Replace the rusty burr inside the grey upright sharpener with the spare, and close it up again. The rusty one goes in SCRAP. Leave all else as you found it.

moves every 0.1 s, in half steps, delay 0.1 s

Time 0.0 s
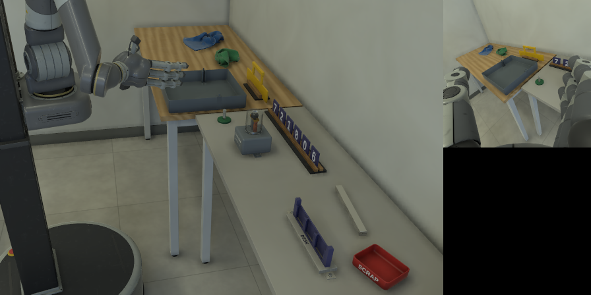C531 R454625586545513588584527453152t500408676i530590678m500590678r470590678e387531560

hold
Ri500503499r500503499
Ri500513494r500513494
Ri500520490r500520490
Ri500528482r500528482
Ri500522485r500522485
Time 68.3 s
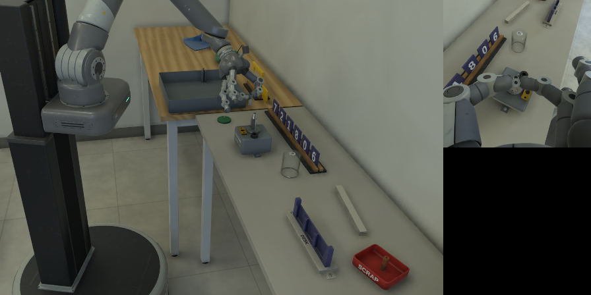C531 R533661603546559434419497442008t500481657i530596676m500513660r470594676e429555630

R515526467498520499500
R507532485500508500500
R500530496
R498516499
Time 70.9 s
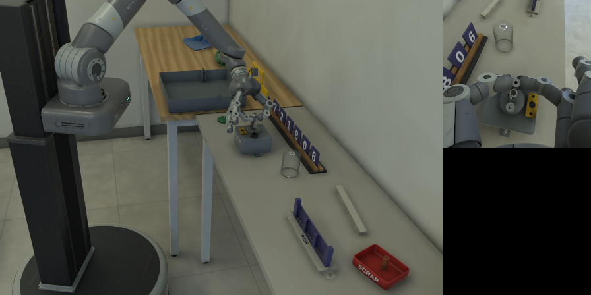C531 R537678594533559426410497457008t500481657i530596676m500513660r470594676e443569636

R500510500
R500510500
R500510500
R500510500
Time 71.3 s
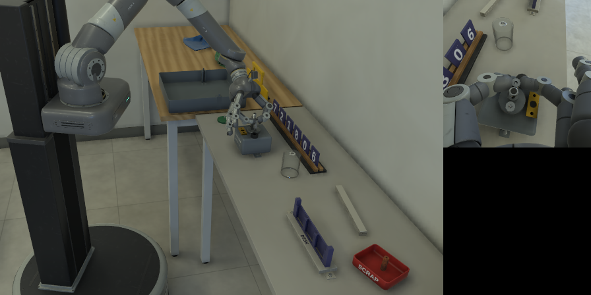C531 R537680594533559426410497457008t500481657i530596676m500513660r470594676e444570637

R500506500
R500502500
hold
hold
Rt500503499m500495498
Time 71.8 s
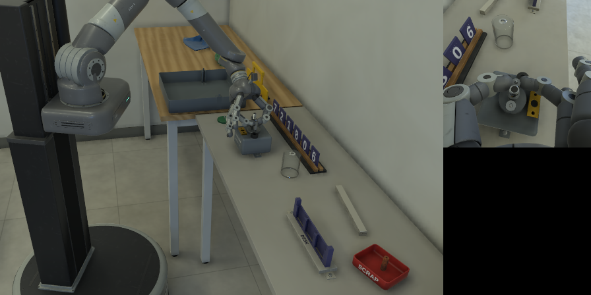C531 R537681594533559426410497457008t500481657i530596676m500513660r470594676e444571637

R500498500t500500499m500499500
Rt500498500m500501500
Rt500497500m500503500
Rt500496500m500504499
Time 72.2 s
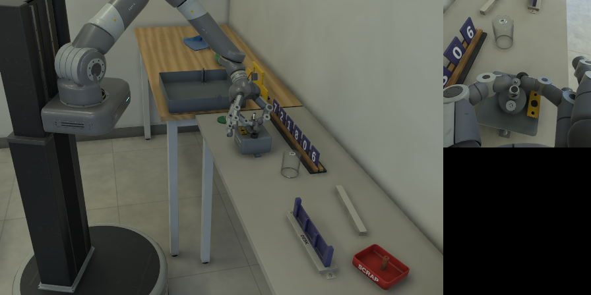C531 R537681594533559426410497457011t500480657i530596676m500514660r470594676e444571637

Rt500492501i500508496m500510499r500509496
Rt500494500i500517490m500509500r500519490
Rt500497500i500517490r500518490
Rt500499500i500516489r500516490
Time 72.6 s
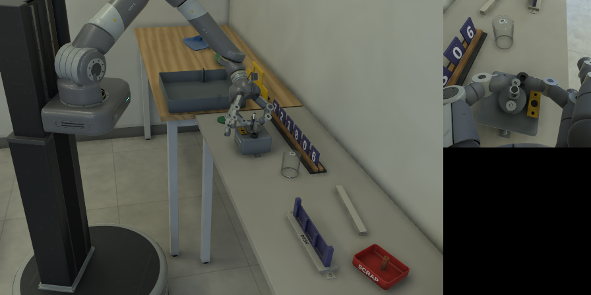C531 R537681594533559426410497457026t500473658i530606671m500523660r470606670e444571637

R498496499t500498500i500514489m500503500r500513491
R498480499t500490502i500511491m500511501r500511492
R500460500501502498500t500490501r500507494
R497446501510514495500r500503497
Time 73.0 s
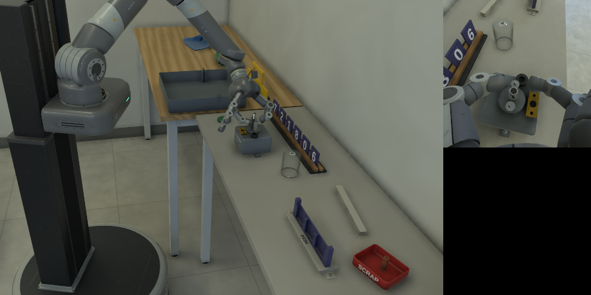C531 R537678594533559426410497457037t500469658i530622659m500530660r470622659e443570637

R493444503521530489500
R492458502535548481500i500501499r500503497
R487476502545562476500r500503497e509466454
R485488502549568474500
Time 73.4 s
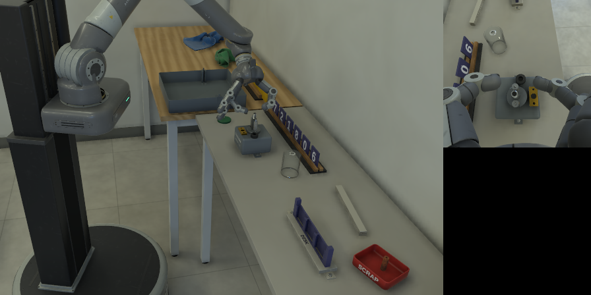C531 R535668595520571432402513484048t500463658i530624657m500535661r470620661e443561629

R483494504551570475500
R485496502550572476500r500503497
R484498499548572480500
R483502501545574483500r500503497e505474449
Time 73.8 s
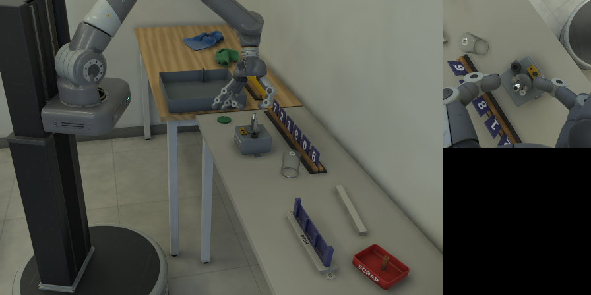C531 R531667596505590456414526544049t500463658i530625657m500535661r470619662e444553617

R483506501545576488500r500503497e503478453
R482516498545576488500r500503497e504478451
R482526498542570488500e502480454
R487546499531550491500
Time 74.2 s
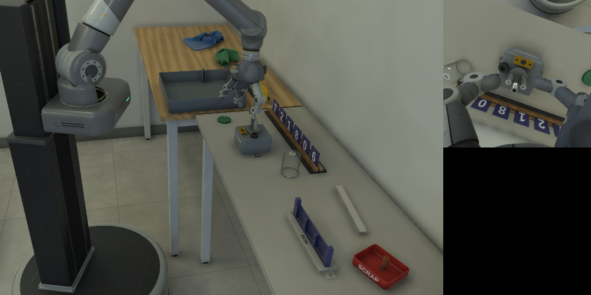C531 R527670597498599488456510589049t500463658i530625657m500535661r470616664e445548607

R493562500517528496500
R498560499507510500500
R498544499503502499500r500506495
R497522498
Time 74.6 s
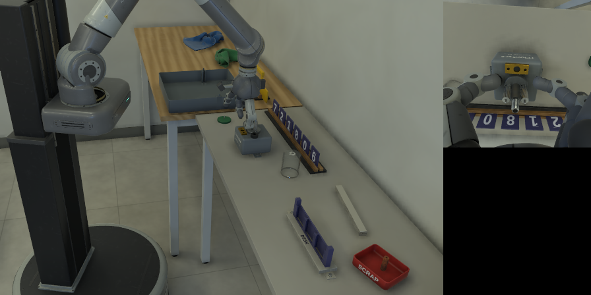C531 R526682598500600499474500596049t500463658i530625657m500535661r470616665e449549604

hold
R500500500r500505496
Rr500505496
Rr500505496
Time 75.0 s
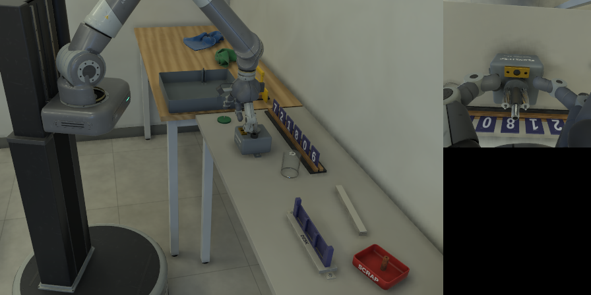C531 R526684598500600500474500596049t500463658i530625657m500535661r470620662e451550604

Rr500504496
R500502500
R501510498500502500500
R501520498500504500500
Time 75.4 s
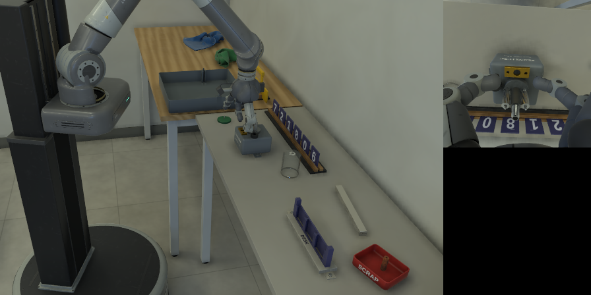C531 R526684598500600500474500596049t500463658i530625657m500535661r470624658e451550604

R501522498500504500500
R500518500
R499514502
R500514500
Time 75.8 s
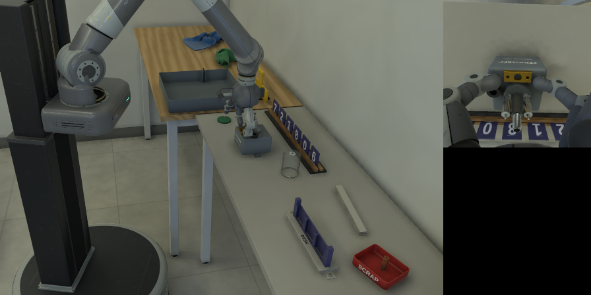C531 R526688597500600500476500597049t500463658i530625657m500535661r470624657e453552604

hold
hold
R498500499
Re499502506
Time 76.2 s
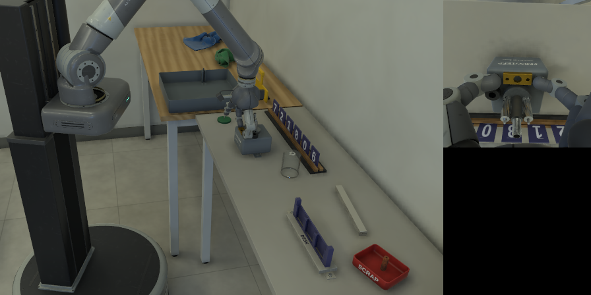C531 R526690597500600500476500597049t500463658i530625657m500535661r470624657e454553605

R500500500
hold
Rt500504499m500496499
Rm500495499
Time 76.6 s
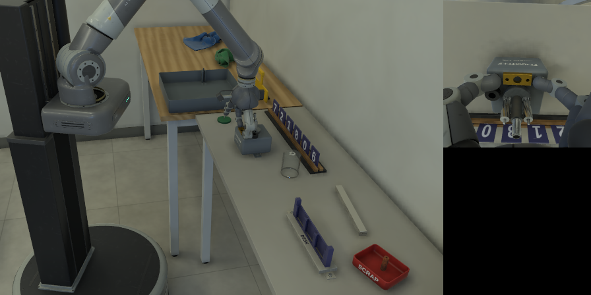C531 R526690597500600500476500597049t500463658i530625657m500535661r470624657e454553605

hold
Rt500503500m500495500
Rt500506500m500495500
Rt500502500m500499500
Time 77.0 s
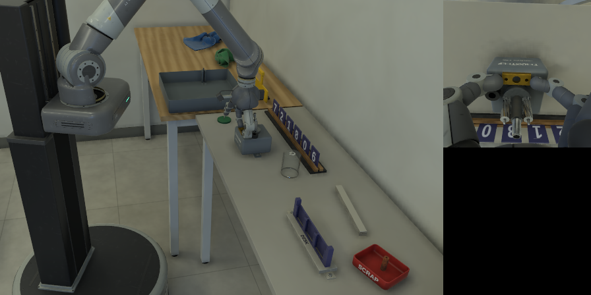C531 R526690597500600500476500597039t500467658i530625657m500530660r470624657e454553605

Rt500503499i500497503m500497498r500497503
Rt500503499i500493506m500495498r500493506
R500500500t500504499i500493506r500493506
R500492500i500492506r500492506
R500480500i500492506r500492506
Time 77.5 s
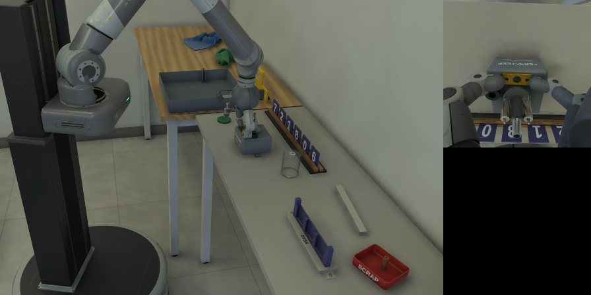C531 R526690597500600500476500597037t500468658i530619661m500529660r470619662e454553605

R500462500t500504498i500492506m500494498r500492506
R500446500i500492505r500492505
R503434499i500492505r500492505
R511432502i500492505r500492505
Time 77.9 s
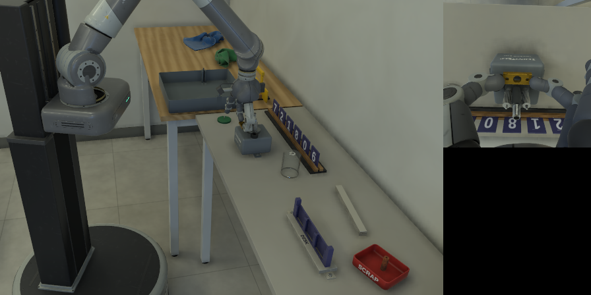C531 R526682598500600500476500597037t500469658i530611668m500529660r470610668e450550604

R525448506i500492505r500492505e493494500
R536470510i500492505r500492504e511510509
R539492512e522518511
R535500508e524520507
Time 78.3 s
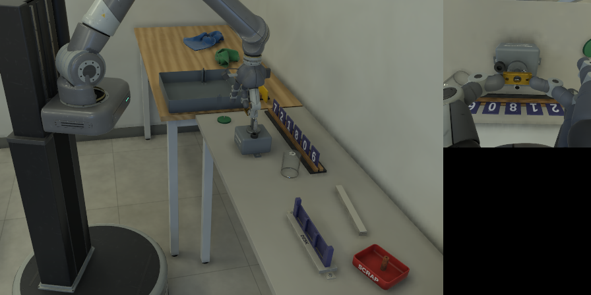C531 R531671599500600500476500597037t500469658i530601674m500529660r470601674e448548603

R520502505i500499500r500496501e514512504
Re504504500
R500498500501500498500
Ri500498500
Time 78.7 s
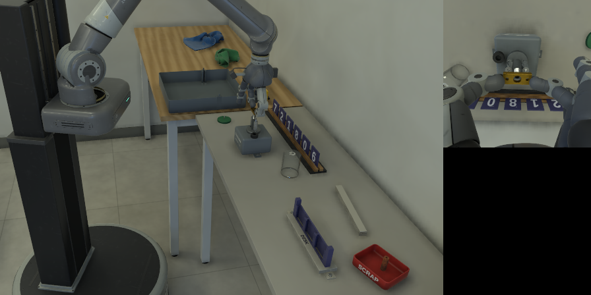C531 R535671600500600500476500597037t500469658i530598675m500529660r470595676e451551604

hold
Ri500497501
R500500500
R500504500500496500500
R500508500500494500500
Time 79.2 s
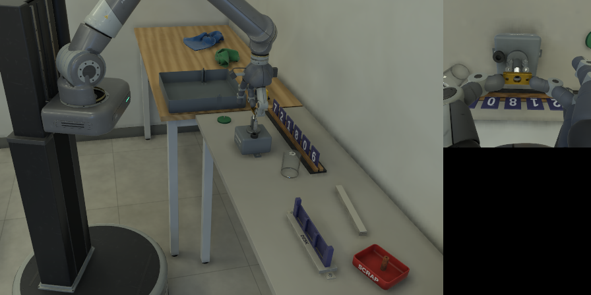C531 R535671600500600500476500597037t500469658i530595676m500529660r470594676e451550604

R500510500
R498510499
R498510499
R500508500
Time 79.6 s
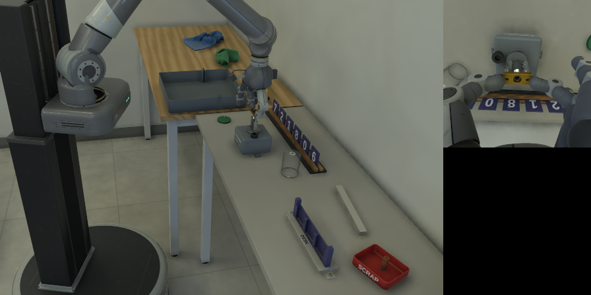C531 R535673600500600500473500596037t500469658i530594676m500529660r470594676e452551604

R500508500
R500510500
R500510500
R500508500
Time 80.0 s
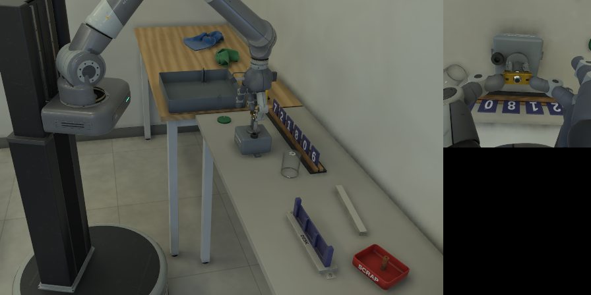C531 R535675600500600500473500596037t500469658i530594676m500529660r470594676e452552604

R500508500
R500508500
hold
hold
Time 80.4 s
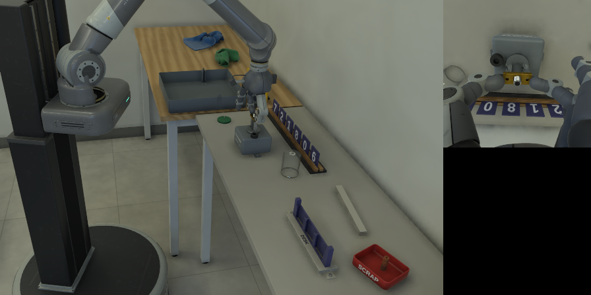C531 R535677600500600500473500596037t500469658i530594676m500529660r470594676e453552604

R498500499
hold
Rt500503499m500495499
Rt500501500m500498500
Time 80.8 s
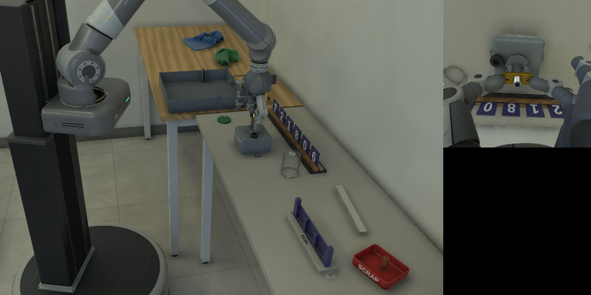C531 R535677600500600500473500596037t500469658i530594676m500529660r470594676e453552604

R500498500t500499500m500501500
Rt500497500m500502500
Rt500496500m500504500
Rt500495501i500509496m500505501r500509496
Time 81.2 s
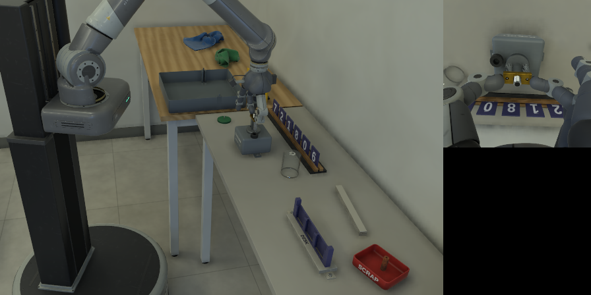C531 R535677600500600500473500596039t500468658i530594676m500530660r470594676e453552604

Ri500519490r500519490
Ri500520489m500503500r500518490
R500496500i500516489r500516490
R500480500500498500500t500499500i500512491r500513491
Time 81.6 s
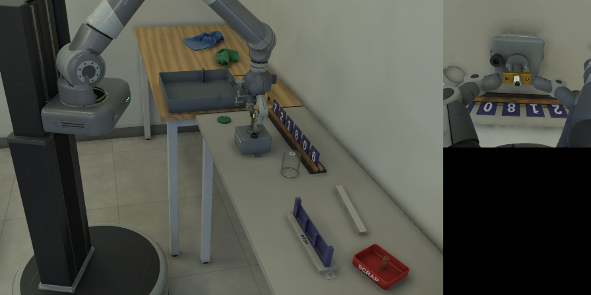C531 R535677600500600500473500596047t500464659i530613667m500535661r470611667e453552604

R499466497500492500500i500509492r500511492
R500468488502466501500i500507494r500507494e492486483
R500480477501440503500
R503490469501424503500
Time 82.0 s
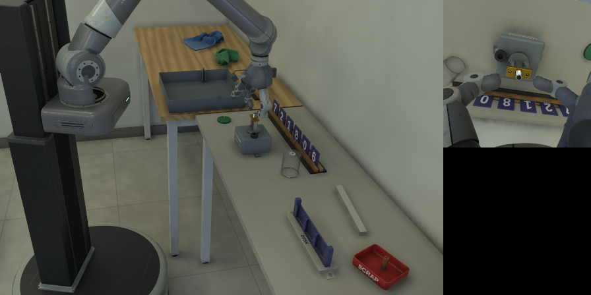C531 R535671599500600501456499590049t500463659i530621660m500535661r470623659e451550602

R501496468502418504500i500505496r500504496
R499502476503436502500
R499506486502460501500r500505496
R501506491502470501500i500501499
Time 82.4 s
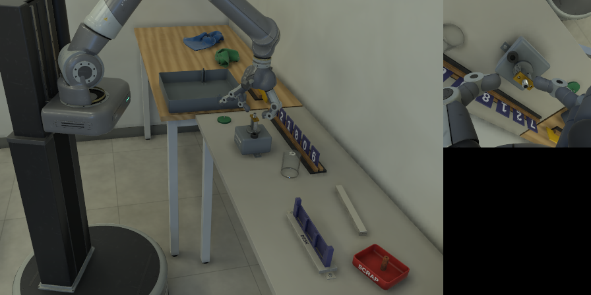C531 R535670593498600501417497555049t500463659i530624657m500535661r470622660e453548593

R501506491502472501500e509498470
R498506487500474500500r500501499e509496442
R500518488500476500500e514500438
R501542494502484501500e525514464
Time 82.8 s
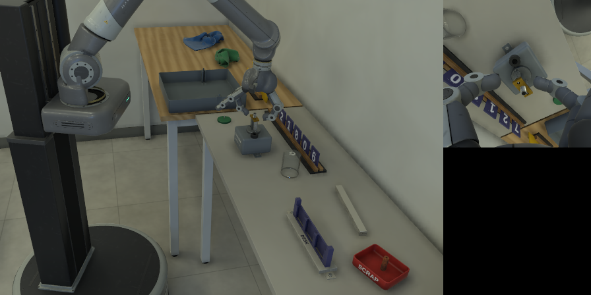C531 R535672590497600501407497536049t500463659i530625657m500535661r470625657e455548586

R501558498502492501500e529520483
R500552500e526518485
R498534499e517512484
R498514499
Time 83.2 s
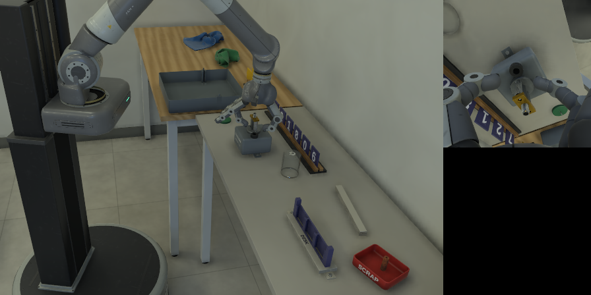C531 R536683590496600501405496531049t500463659i530625657m500535661r470625657e461551580

hold
hold
hold
hold
R498510499t500505499m500495499
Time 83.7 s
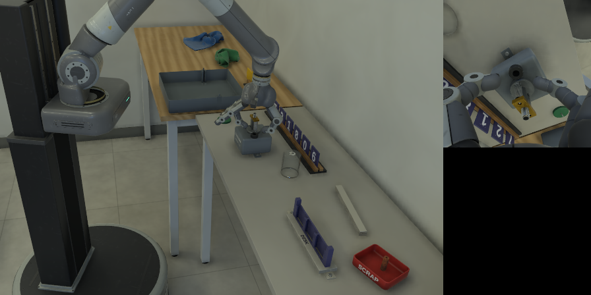C531 R535684590496600501405496531049t500463659i530625657m500535661r470625657e462552579

R499520497e509508489
R499522497t500504499e511508486
R501518498t500504499m500495500e509508489
R499516502i500499501m500498499r500499501e509508489
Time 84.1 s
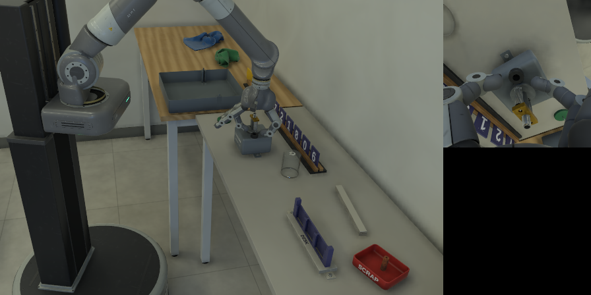C531 R535687589496600501405496531041t500467658i530625657m500531660r470625657e464553577

R500514500t500505499i500495504m500496499r500495504e507506488
R500508500t500501500i500499500m500499500r500499500
Rt500502499i500497502m500496499r500497502
Rt500499500i500503498m500500501r500503498
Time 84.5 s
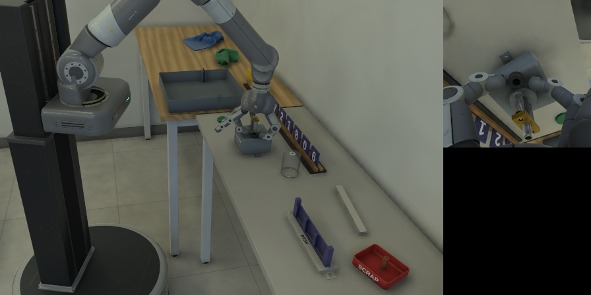C531 R535690589496600501405496531034t500470657i530621660m500528659r470622659e466555575

Rt500501499i500499501m500497499r500499502
Rt500500501i500502498m500501501r500502498
hold
Rt500503501m500497501
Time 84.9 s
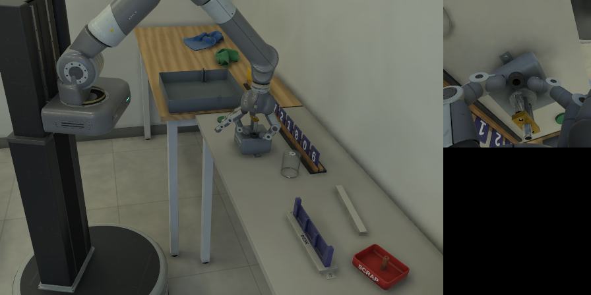C531 R535690590496600501405496531032t500471657i530622659m500526659r470623659e466555575

Rt500511500m500490500
Rt500502499i500500501m500497499r500504496
Rt500502500i500501500m500498500r500505495
Rt500499499i500499501m500498499
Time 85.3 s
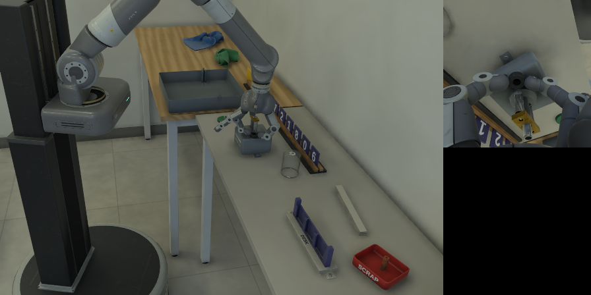C531 R535690590496600501405496531022t500476658i530625657m500521660r470619662e466555575

Rt500502499i500495504m500493498r500503498
Rt500504497i500492507m500490496r500498501
Ri500492506r500494504
Rt500506498i500494505m500491497r500492506
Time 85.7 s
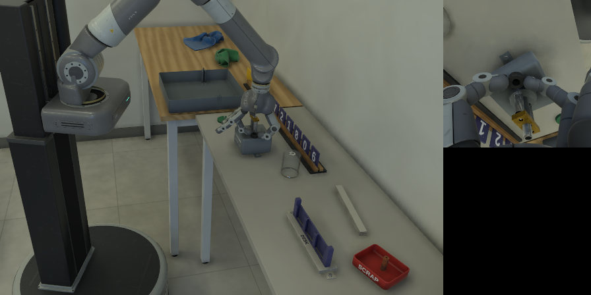C531 R535690590496600501405496531021t500475657i530617663m500520659r470620662e466555575

R500490500i500495504r500492506
R500478500t500506498i500497502r500492505e488490488
R500458500m500491496r500492505e482482480
R500444500r500492505
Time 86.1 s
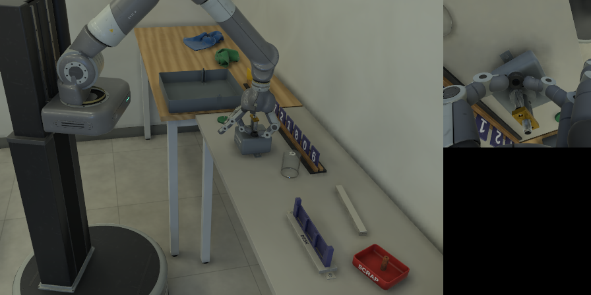C531 R535688590497600501405496531020t500476657i530610669m500519660r470610669e464554574

R500432504498498499500r500492505
R498432515498494499500
R500454531499488497500
R501480540499482497500
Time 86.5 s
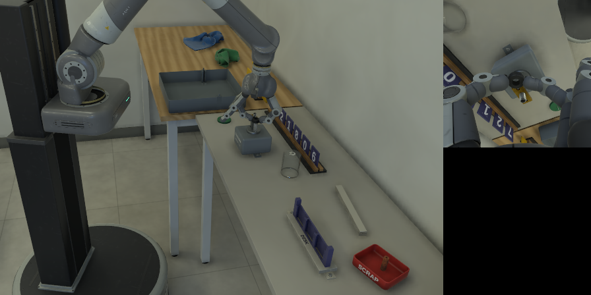C531 R535674591498600501404497529020t500476657i530606672m500519660r470601674e458548573

R502496543499482497500
R500500538499486497500
R499500521499492497500
hold
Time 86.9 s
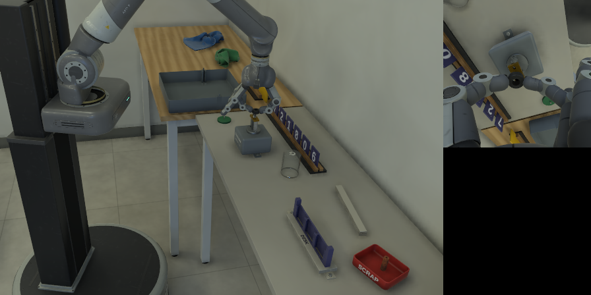C531 R535671600500600500401500517020t500476657i530606672m500519660r470599675e457547575

hold
hold
hold
R499502502
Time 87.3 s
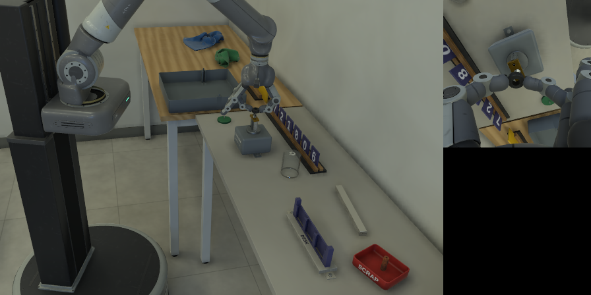C531 R535671600501600500401501516020t500476657i530606672m500519660r470599675e457547576

R497504501
R497508501
R497508501
R500508500
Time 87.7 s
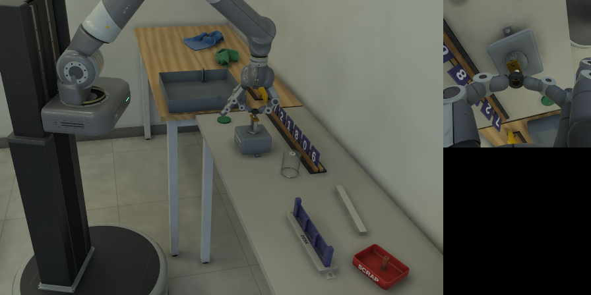C531 R535673601501600500401501516020t500476657i530606672m500519660r470599675e457547576

R500508500
R500508500
R500508500
R500506500
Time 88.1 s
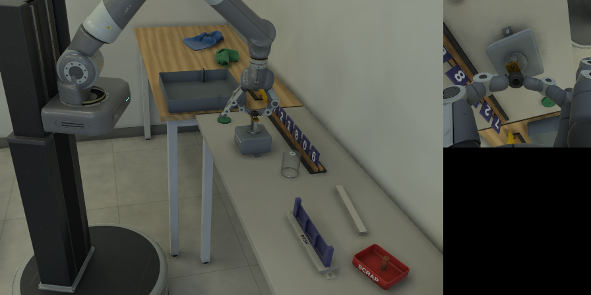C531 R535674601501600500401501516020t500476657i530606672m500519660r470599675e458548576

hold
hold
R502500501500510500500t500506497i500502499m500490495
R503500499500526500500t500507497
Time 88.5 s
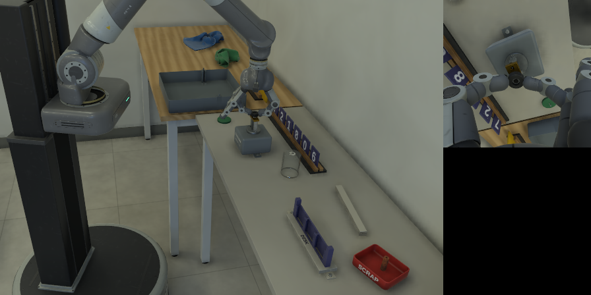C531 R535675600501600500401501517020t500476657i530606672m500519659r470599675e458548576

R503500499500548500500m500489495
R503500499500570500500
R503500499500588500500
R501500498500600500500
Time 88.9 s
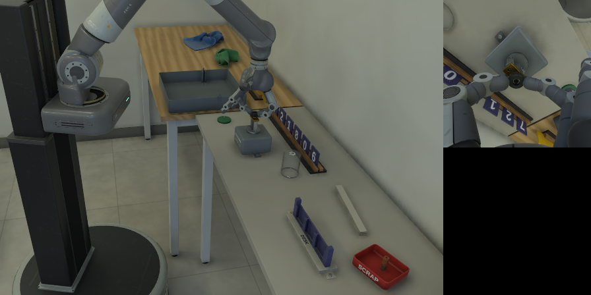C531 R535675601500600500417500556020t500476657i530607671m500519659r470599675e458548578

R501500498500606500500e492500535
R501500498500608500500
R501500498500606500500
R499500497500606500500
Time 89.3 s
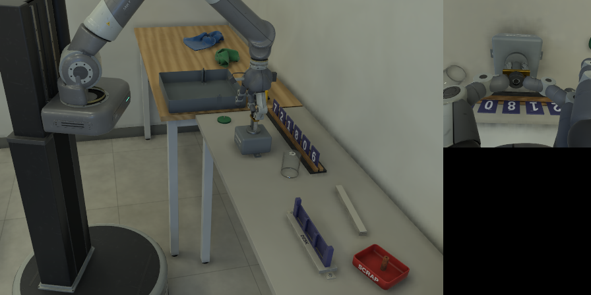C531 R535675601501600500484500599020t500476657i530608671m500519659r470599675e456548585

R499500497500606500500
R498500499500606500500
R498500499500606500500e494506536
R498500499502606501500
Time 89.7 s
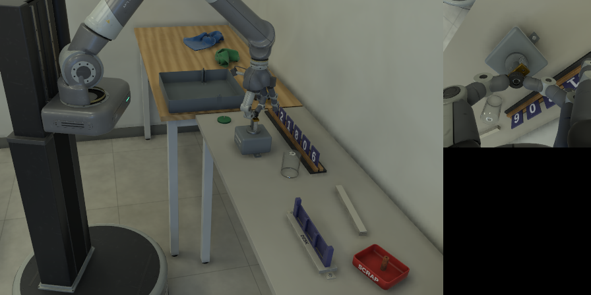C531 R536675601501600500562500579020t500476657i530608671m500519660r470599675e455549591

R498500499502606501500
R498502499500606500500
R497500501500606500500
R497500501500606500500e493510542
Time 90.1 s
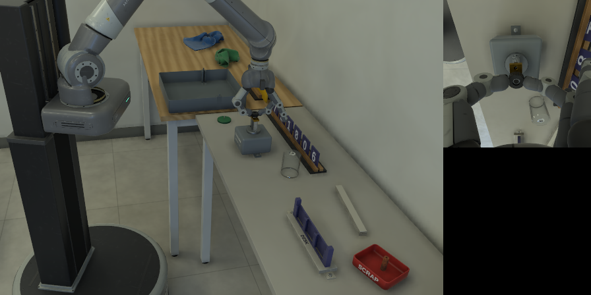C531 R536675600500600500600500509020t500476657i530608671m500519660r470599675e454550599

R497500501500606500500
R497500501500606500500
R497500501500606500500
R497502501500606500500
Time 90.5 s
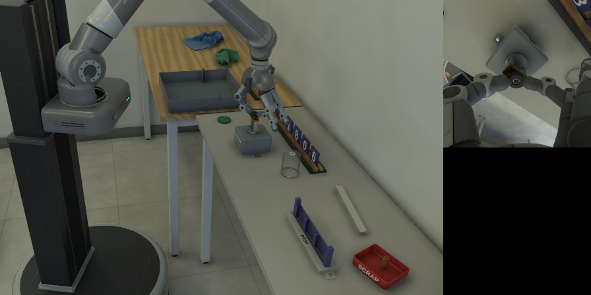C531 R536675600500600500574500433020t500476657i530608671m500519660r470599675e452553608

R498500503500606500500e492524547
R499500502500606500500
R499500502500606500500
R499500502500606500500
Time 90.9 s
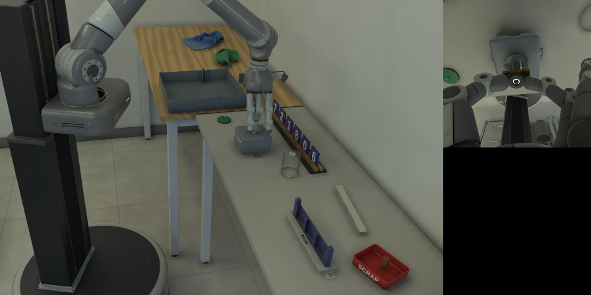C531 R535675600500600500501500400020t500476657i530608671m500519660r470599675e451558617

R501500503500606500500
R501500503500606500500e495542553
R501500503500604500500
R501500503500604500500
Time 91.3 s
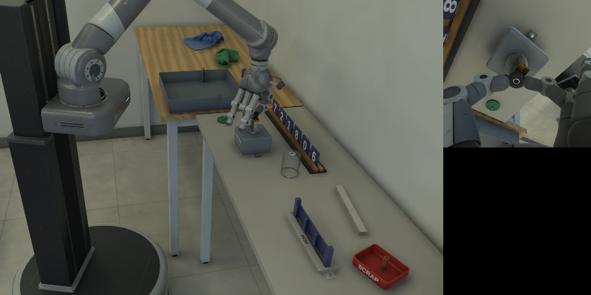C531 R535675600500600500427500431020t500476657i530608671m500519660r470599675e449565628

R502500501500606500500
R502500501500606500500
R502500501499606502500
R501500498499606502500
